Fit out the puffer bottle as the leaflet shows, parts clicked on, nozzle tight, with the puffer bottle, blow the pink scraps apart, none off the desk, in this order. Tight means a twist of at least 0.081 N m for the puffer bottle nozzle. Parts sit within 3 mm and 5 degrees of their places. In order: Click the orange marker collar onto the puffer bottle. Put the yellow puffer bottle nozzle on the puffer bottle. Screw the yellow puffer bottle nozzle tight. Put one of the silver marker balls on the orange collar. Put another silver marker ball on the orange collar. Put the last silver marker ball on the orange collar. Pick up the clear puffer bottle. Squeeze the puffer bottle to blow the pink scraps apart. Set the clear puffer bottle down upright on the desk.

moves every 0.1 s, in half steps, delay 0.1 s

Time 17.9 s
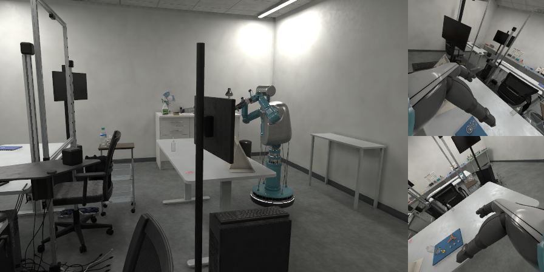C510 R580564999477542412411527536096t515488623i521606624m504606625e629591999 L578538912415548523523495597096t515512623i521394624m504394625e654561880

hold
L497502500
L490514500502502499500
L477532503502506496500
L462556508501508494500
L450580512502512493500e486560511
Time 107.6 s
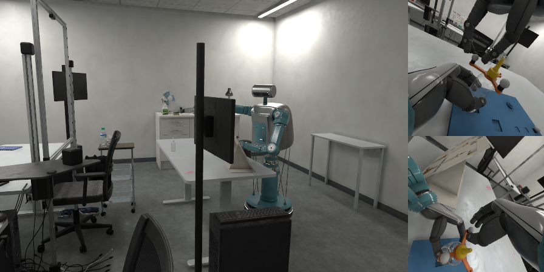C510 R539616900501600500463500407024t515528624i524566626m506567625e547548993 L542640911459535584589495546026t515474624i524433625m506432625e646625846

R476458546500518500500
R467464571500528500500
R473484590500532500500e523490575
R489508597502532499500
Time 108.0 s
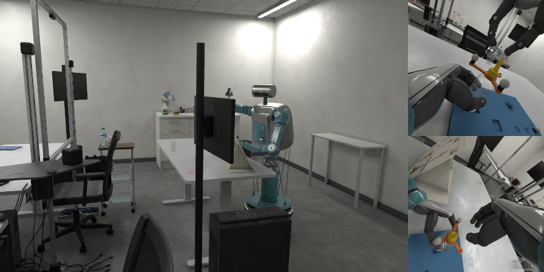C510 R533610914501600499447500415024t515528624i523566626m506567625e551545999 L542640912459536584589495546026t515474624i524433625m506432625e646625846

R508528595502530499500
R519540593500526500500
R522546590500522500500
R520550587502520499500
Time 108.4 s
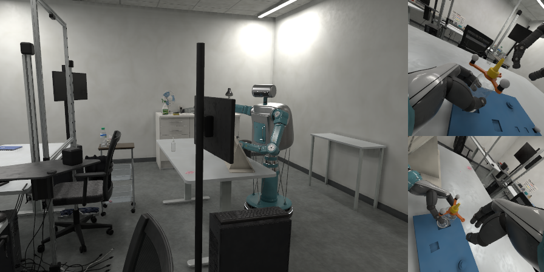C510 R536617934501600499432500427024t515528624i523566626m506567625e558550999 L542640912459536584589495545026t515474624i524433625m506432625e646625846

R516550583503518500500
R514552579501516502500
R511552576500514500500
R507554575500512500500
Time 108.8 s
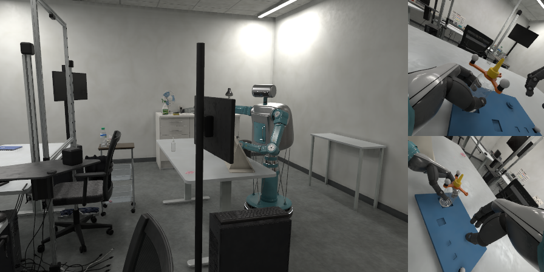C510 R539628950500600499424500436024t515528624i523566626m506567625e568557999 L542640912459536584589495545026t515474624i524433625m506432625e646625846

R506554573500508500500
R505552569500508500500
R504544559500508500500
R503532542500506500500
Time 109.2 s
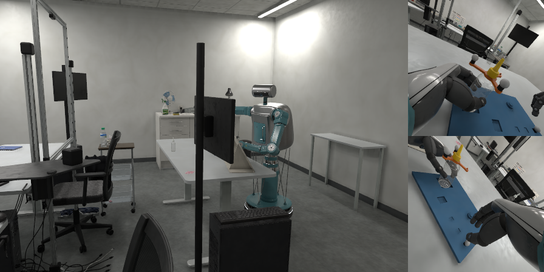C510 R541638965500600499420500440024t515528624i523566626m506567625e578561999 L542640912459536584589495546026t515474624i524433625m506432625e646625846

R502518524
R502508512
R500502503
hold
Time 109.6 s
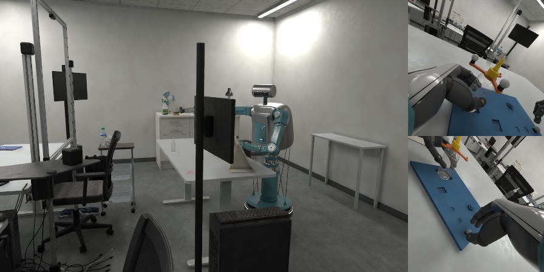C510 R541641968500600499419500441024t515528624i523566626m506567625e581561999 L542640912459536584589495546026t515474624i524433625m506432625e646625846

hold
hold
R496512501
R493524501503500500500
R497528500
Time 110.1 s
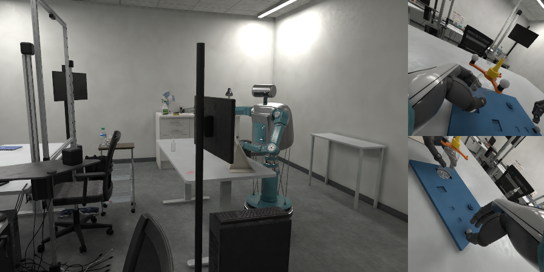C510 R540643968500600500419500441024t515528624i523566626m506567625e579562999 L542640912459536584589495546026t515474624i524433625m506432625e646625846

R500524500
R500514500 Lt499490498i500503500
hold
hold
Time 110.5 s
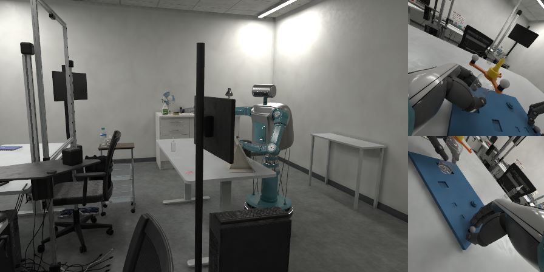C510 R540646968500600500419500441024t515528624i523566626m506567625e578563999 L542640911459536584589495546027t515474624i524433625m506431625e646625846

R500500500
hold
Rt500505500i500494500m500495500
hold
Rt500505500i500494499m500495500
Rt500504500i500494500m500495500
Rt500504500i500495500m500495500
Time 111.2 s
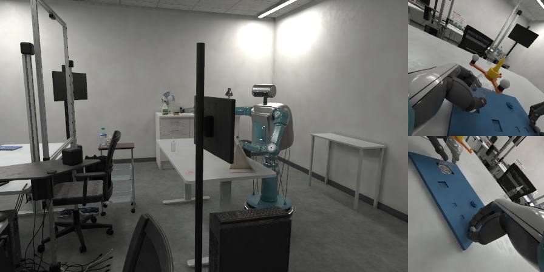C510 R540646968500600500419500441013t515533624i523560625m506561625e578563999 L542640911459535584589495546027t515474624i524433625m506431625e646625846

Rt500504500i500495500m500495500
Rt500502499i500498499m500499499
Rt501508497i499497498m500498498
Rt502513496i499495498m500496498
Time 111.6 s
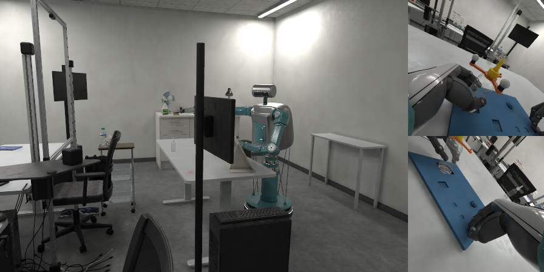C510 R540646968500600500419500441009t515533625i524556626m506558625e578563999 L542640911459535584589495546027t515474624i524433625m506431625e646625846

Rt502514496i499494498m500494498
Rt501512496
Ri498493498m499493497
R500492500
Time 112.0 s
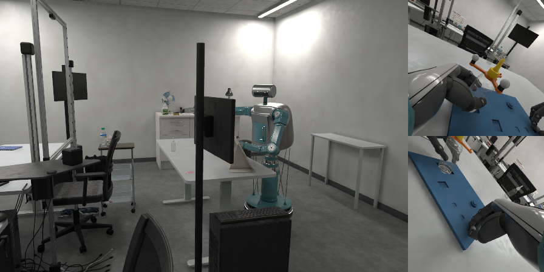C510 R540646968500600500419500441007t515536624i524556625m507559625e578563999 L542640911459535584589495546027t515474624i524433625m506431625e646625846

R500478497t501512496
R498458491500496500500
R496436483500492500500
R494420471500488500500
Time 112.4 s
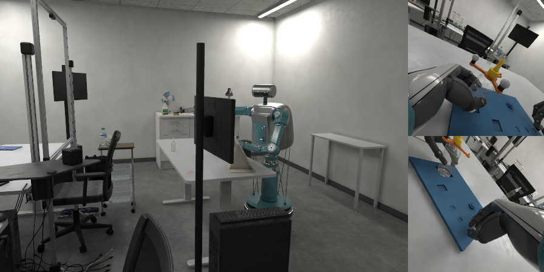C510 R540640967500600500420500440007t515536624i523556626m506558625e580561999 L542640911459535584589495546027t515474624i524433625m506431625e646625846

R495410460500486500500
R496414444500482500500
R492426427500480500500
R487444412499480498500e432468439
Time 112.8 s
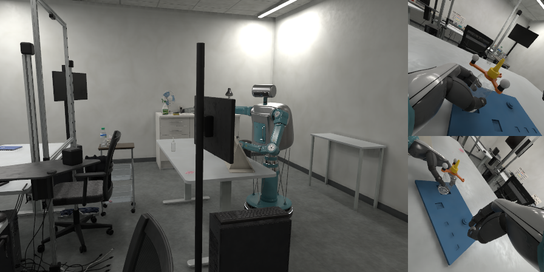C510 R539622957500600500427500431007t515536624i523556626m506558625e574557999 L542640912459535584589495546027t515474624i524433625m506431625e646625846

R488460404499480498500
R488474401500480500500
R488486401500482500500
R488496404500484500500
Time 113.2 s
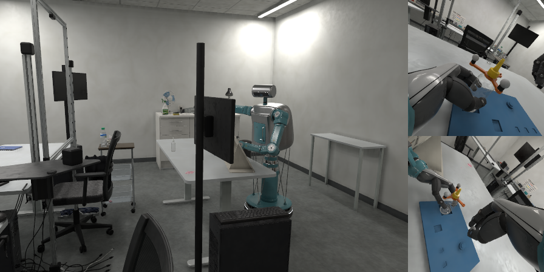C510 R536614937500600500438501421007t515536624i523556626m506558625e559551999 L542640912459536584589495546027t515474624i524433625m506431625e646625846

R490504410498486501500
R493514428498488501500e468498436
R496522457498492501500
R498520481
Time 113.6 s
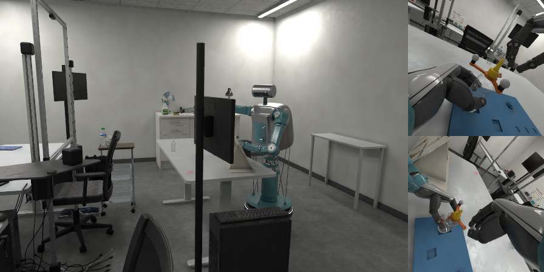C510 R534616920500600500446501416007t515536624i523556626m506558625e552551999 L542640911459535584589495546027t515474624i524433625m506431625e646625846

R499512496
hold
hold
Lt500489498i500504499
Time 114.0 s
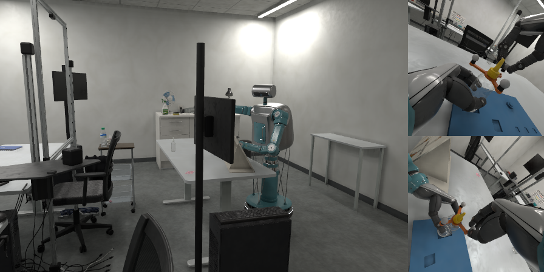C510 R534618919500600500447500415007t515536624i523556626m506558625e552552999 L542640911459536584589495546027t515474624i524433625m506431625e646625846

hold
R503504500497500500500
R506508501t500512496
R503510500497500500500
R500510500
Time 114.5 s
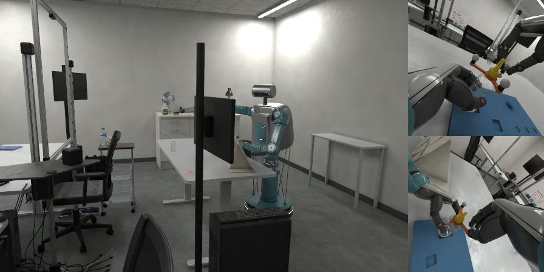C510 R535619919500600498447499415007t515536624i523556626m506558625e552553999 L542640911459536584589495545027t515474624i525433625m506431625e646625846

R500510500
R500508500
R500508500
R500510500
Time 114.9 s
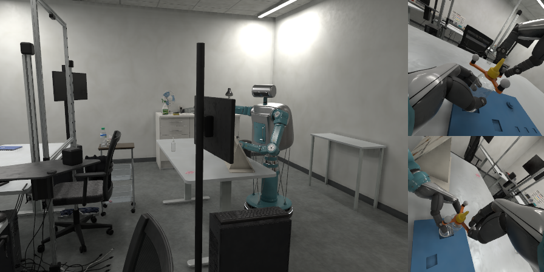C510 R535621919500600498447498415007t514536624i523556626m506558625e552554999 L542640911459536584589495546027t516474624i525433625m506431625e646625846

hold
R500500500500500500500
hold
hold
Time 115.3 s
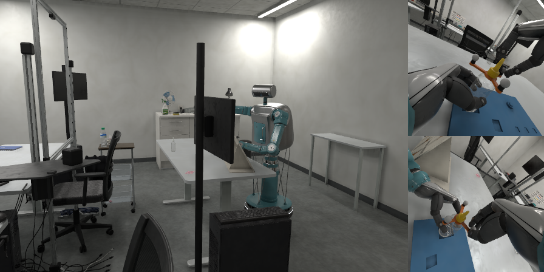C510 R535621919500600498447498415006t514535624i523555625m506558625e552554999 L542640911459536584589495546026t516474624i525433625m506431625e646625846

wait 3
Rt501510497i499495498m500495498
Rt500504499i500498499m500498499 Lt499491498i499503499
Rt500499500i500501500m500501500 Lt499492498m499506498
Rt500499500 Lt499493498i499502499
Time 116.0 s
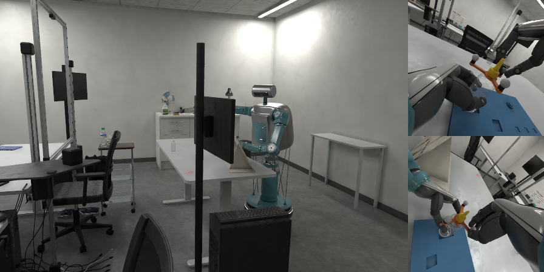C510 R535621919500600498447498415008t514534624i524556625m506558625e552554999 L542640911459536584589495546027t516474624i524433625m506431625e646625846

Rt500499500i500502500m500502500
Rt500498500i500503500m500503500 Lm500505498
Rt500496500i500506500m500505500
R500500500t501490500i500513500m500510500
Rt501486500i500516500m500514500
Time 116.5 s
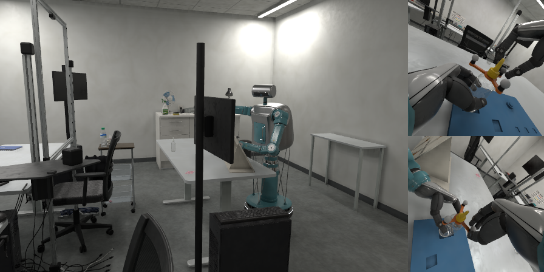C510 R535621919500600498447498415017t514530624i523561625m506563625e552554999 L542640911459535584589495545029t515475624i524433625m506431625e646625846

Rt501483500i500518500m501517500
Rt500482500i500517500m501517500
Rt500486500i500514500m501514500
Rm500508500
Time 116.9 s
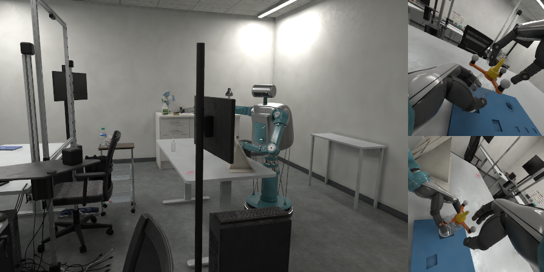C510 R535621919500600498447498415059t515510625i524583626m506584625e552554999 L542640911459535584589495546029t515475624i524432625m506431625e646625846

hold
hold
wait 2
R500490500
R500474500
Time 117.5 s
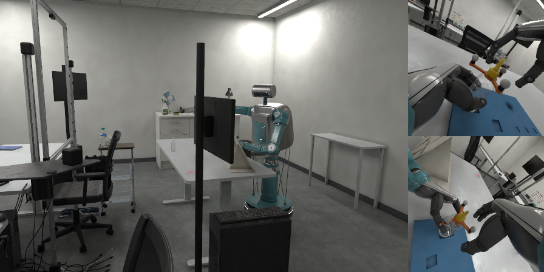C510 R535621919500600498447498415070t515504624i524589626m506589625e552554999 L542640911459536584589495546029t515475624i524432625m506431625e646625846

R498460507498502501500
R494452515495506504500
R490460534491514508500
R482472551487522513500 L500500500
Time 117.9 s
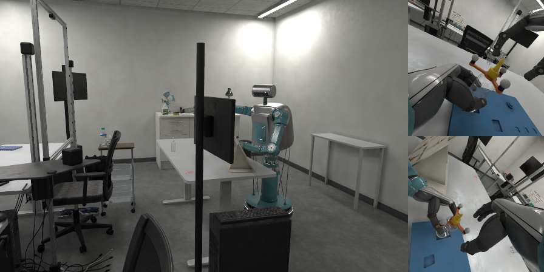C510 R534612921497600495444495417070t515504624i524589626m506589625e555551999 L542640911459535584589495545029t515475624i524432625m506431625e646625846

R481482559484524516500 L500488500
R484488560484524516500 L500474500
R496492555484526516500 L503458497500498500500
R507496549484526516500 L509450495500494500500
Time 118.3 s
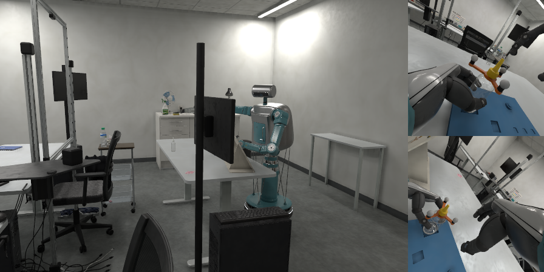C510 R530609933485598486432479430070t515504624i524589626m506589625e563556999 L542636911459536584589495546029t515475624i524433625m506431625e646625845

R510500538486522514500 L522446489500484503500
R512500527489516512500 L539442484498472504500
R509500514 L548442479498466504500e563530554
R504500505498502501500 L549444475498464504500e559524560
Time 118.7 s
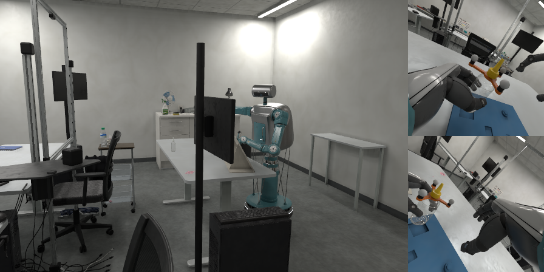C510 R532608940474594480425467442070t515504624i524589626m506589625e569559999 L547625908447536577582497558029t515476624i524433625m506431625e655629852

L539456478498468504500e547518554
L529468484500476503500e531510534
L515482490501486502500e513504513
hold
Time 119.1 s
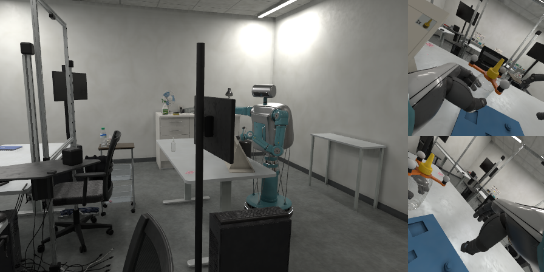C510 R532608940474594480425467443070t515504624i524589626m506589625e569559999 L554616904432535564568499573029t515476624i524433625m506431625e662632860

hold
hold
hold
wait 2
Re503518500
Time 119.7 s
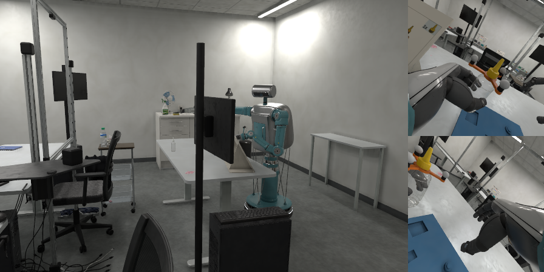C510 R532608940474594480425467443070t515504624i524589626m506589625e569559999 L555616904431534564568499574029t515476624i524433625m506431625e662632860

Re507532505
Re507534502
Re508532504
Re507532502
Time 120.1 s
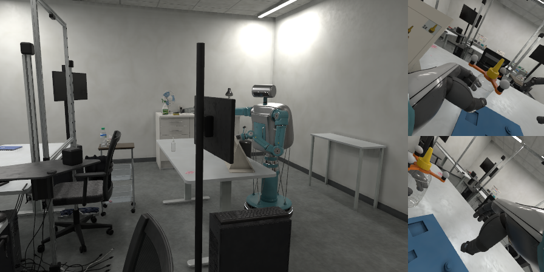C510 R532608940474594480425467443070t515504624i524589626m506589625e570566999 L555616904431534564568499574029t515476624i524433625m506431625e662632860

Re508534501
Re508536501
Re509536498
Re509538498
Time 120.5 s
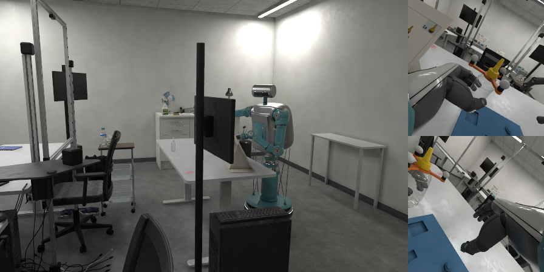C510 R532608940474594480425467443070t515504624i524589626m506589625e572573999 L555616904431534564568499574029t515476624i524433625m506431625e662632860

Re510542497
Re512546493
Re514550491
Re515556487
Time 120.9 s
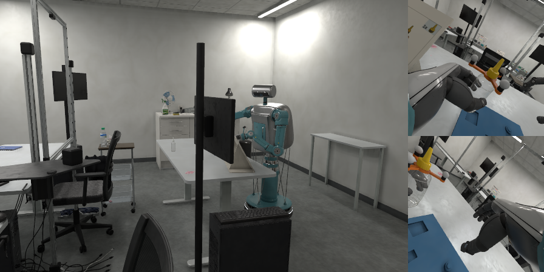C510 R532608940474594480425467443070t515504624i524589626m506589625e574582999 L555616904431534564568499574029t515476624i524433625m506431625e662632860

Re519562482
Re522566477
Re524572470
Re526576463
